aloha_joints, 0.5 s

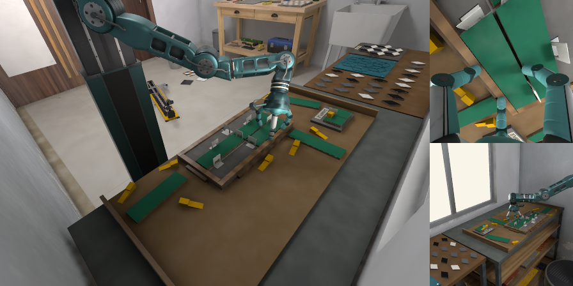R joints -51 55 39 -37 -103 -84, 460 380 51, -7 -1 -100, -62 78 3, 83, tips 0 -50 152, 44 25 152, -42 24 152. Torso joints 635. Base. Camera 896 -180 563, -64 43 -64, 60 80 -7
[-0.894, 0.953, 0.684, -0.654, -1.805, -1.474, 0.56, 0.000, -0.050, 0.152, 0.044, 0.025, 0.152, -0.042, 0.024, 0.152, 0.635, 0.000, 0.000, 0.000]

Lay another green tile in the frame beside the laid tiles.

[-0.819, 0.869, 1.005, -0.713, -1.932, -1.696, 0.61, 0.000, -0.054, 0.152, 0.047, 0.027, 0.152, -0.046, 0.027, 0.152, 0.635, 0.000, 0.000, 0.000]
